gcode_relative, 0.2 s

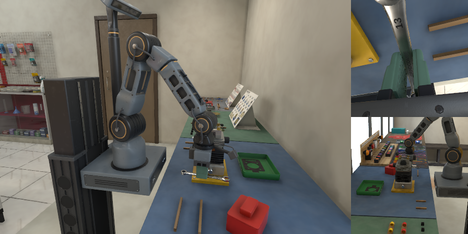R 374 -94 93, -1 0 -100, -7 -100 0, 12. Base. Camera 382 -715 456, -16 96 -25, 99 17 1

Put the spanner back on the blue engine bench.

G91 G1 X0.4 Y0.2 Z-45.7 A0.1 B0.0 C11.9 S0.2
